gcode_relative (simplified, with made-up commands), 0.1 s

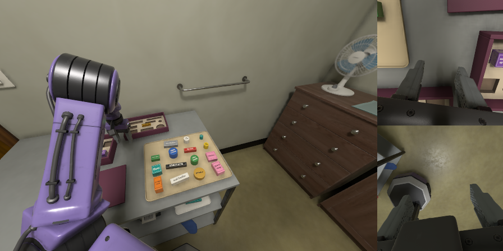R 486 -470 304, 0 0 -100, 0 -100 0, 94. L 413 528 108, 0 0 -100, -49 87 0, 50. Base. Camera 128 34 596, 70 31 -64, 40 -92 0

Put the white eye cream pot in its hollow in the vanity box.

T2 G91 G1 X14.3 Y-18.7 Z-1.4 A0.1 B0.2 C-1.3 S50.3
